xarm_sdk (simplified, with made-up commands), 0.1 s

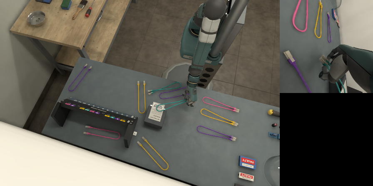R 28 464 889, 39 25 -89, -62 78 -6, 10, tips 18 28 106, 19 63 108, 6 43 68. Base. Camera 126 938 2090, 16 -35 -93, -95 -29 -5
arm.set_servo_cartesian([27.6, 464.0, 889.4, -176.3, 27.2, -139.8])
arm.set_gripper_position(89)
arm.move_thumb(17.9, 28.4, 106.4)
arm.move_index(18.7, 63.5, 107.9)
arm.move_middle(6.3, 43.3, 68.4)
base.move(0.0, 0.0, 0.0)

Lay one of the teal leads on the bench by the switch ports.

arm.set_servo_cartesian([28.1, 461.1, 938.3, -176.3, 27.1, -139.8])
arm.set_gripper_position(0)
arm.move_thumb(18.1, 33.3, 104.1)
arm.move_index(19.8, 55.1, 104.4)
arm.move_middle(6.3, 43.3, 66.2)
base.move(-0.1, 0.0, 0.0)
